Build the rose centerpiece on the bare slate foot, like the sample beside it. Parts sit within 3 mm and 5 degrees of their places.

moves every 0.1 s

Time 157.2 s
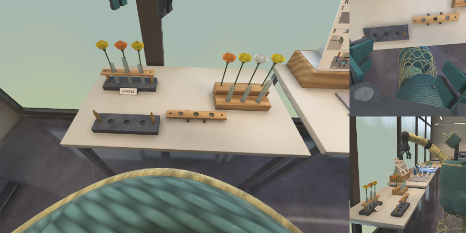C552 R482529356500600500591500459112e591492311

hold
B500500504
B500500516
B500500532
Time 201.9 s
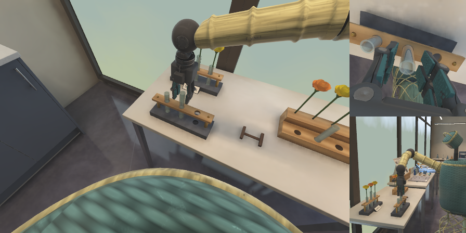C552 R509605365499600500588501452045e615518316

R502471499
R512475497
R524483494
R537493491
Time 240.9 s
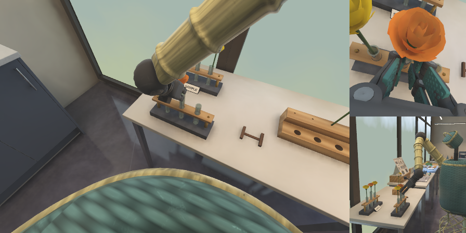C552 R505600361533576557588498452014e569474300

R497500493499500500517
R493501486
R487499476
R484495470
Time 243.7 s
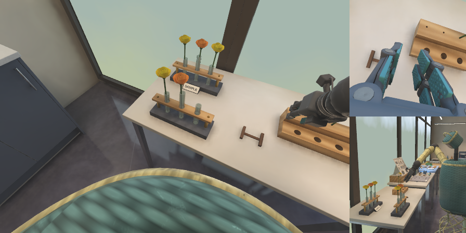C552 R607596331526583548588500453031e665505218

R552508493499501500500
R552508493499500500500
R552508493499500500500e515541459
R552508493499501500500e512542464
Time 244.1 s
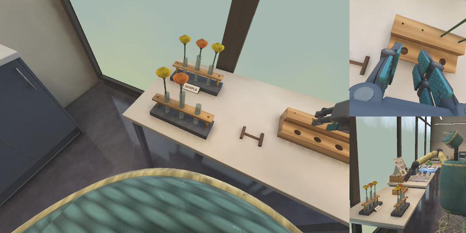C552 R630601327525585547588500453031e673523199

R552508493499501500500
R552508493e508548469
R552508493499501500500e508552472
R551509493498500500500e505549477
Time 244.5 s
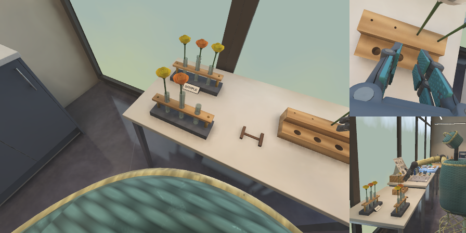C552 R653605324524586546588501452031e677544184

R549508493e502543480
R544506493499501499500e500531485
R533503496
R520502498
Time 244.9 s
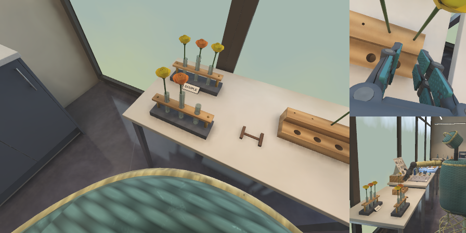C552 R672609321524586544588500453031e677558177

R509500499500500500500
R503499500
hold
hold
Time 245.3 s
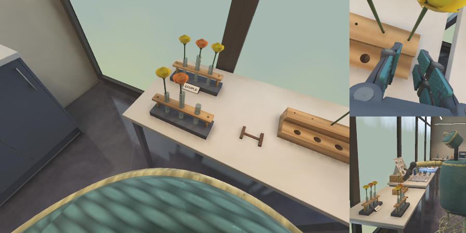C552 R674609321523587544588500453031e677560176

hold
hold
R499499500
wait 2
R499499501
hold
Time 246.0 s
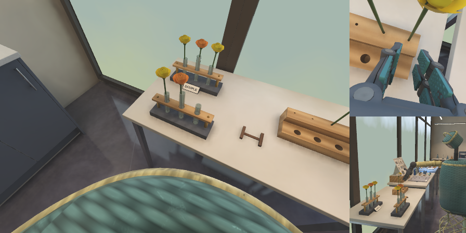C552 R674609321524586544588500453031e677559176

hold
R502500505
R505500512
R508500519
